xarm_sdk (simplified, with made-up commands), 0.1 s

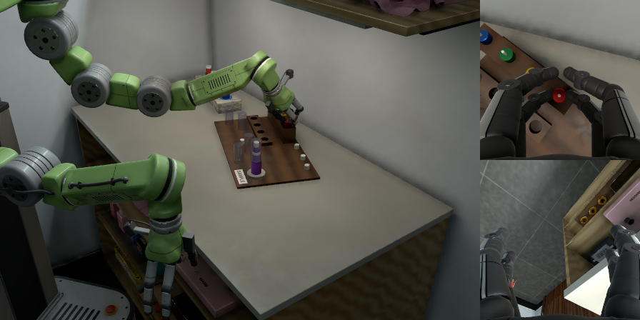R 580 -235 840, 0 0 -100, 0 100 0, 126, tips 18 -74 147, 18 74 147, -18 74 147, -18 -74 147. L 676 497 888, 27 54 -80, 90 -44 0, 5, tips 18 11 145, 18 -10 144, -18 -17 146, -18 15 147. Base. Camera 920 -890 1556, -25 83 -51, 96 28 -1
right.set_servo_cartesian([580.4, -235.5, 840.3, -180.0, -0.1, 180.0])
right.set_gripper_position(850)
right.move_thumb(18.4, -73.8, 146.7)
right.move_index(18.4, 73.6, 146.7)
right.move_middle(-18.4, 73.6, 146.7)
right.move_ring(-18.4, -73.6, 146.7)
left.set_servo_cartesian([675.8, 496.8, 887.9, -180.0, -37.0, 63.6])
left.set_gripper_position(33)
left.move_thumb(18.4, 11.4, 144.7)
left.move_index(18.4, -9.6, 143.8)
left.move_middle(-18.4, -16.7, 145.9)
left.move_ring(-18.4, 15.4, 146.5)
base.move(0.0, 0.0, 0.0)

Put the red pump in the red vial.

right.set_servo_cartesian([580.5, -235.5, 840.2, -180.0, 0.0, 180.0])
left.set_servo_cartesian([675.6, 497.2, 899.3, -180.0, -37.0, 63.6])
left.set_gripper_position(0)
left.move_thumb(18.4, 5.9, 142.4)
left.move_index(18.4, -0.9, 140.2)
left.move_middle(-18.4, -1.3, 140.3)
left.move_ring(-18.4, -0.3, 139.9)
base.move(0.1, 0.1, 0.0)
